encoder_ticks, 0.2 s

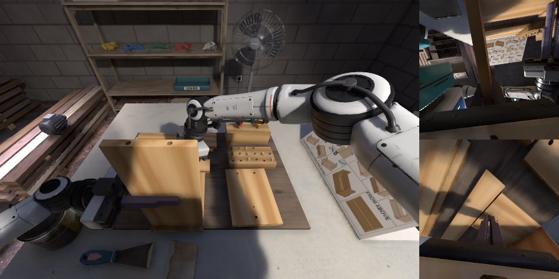R joints 96 -4 -119 59 -51 61 110, 488 93 49, -15 27 -95, -87 -50 0, 6. L joints 6 60 -27 118 146 -53 88, 329 78 194, -1 -100 0, 100 -1 0, 15. Torso joints 313. Base. Head 0 43. Camera 153 0 528, 73 0 -68, 0 -100 0
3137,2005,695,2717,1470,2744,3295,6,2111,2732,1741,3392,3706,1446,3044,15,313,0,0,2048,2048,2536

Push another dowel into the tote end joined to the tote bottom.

3137,2005,695,2717,1470,2743,3294,0,2110,2731,1740,3391,3705,1446,3042,0,313,0,0,2048,2049,2536
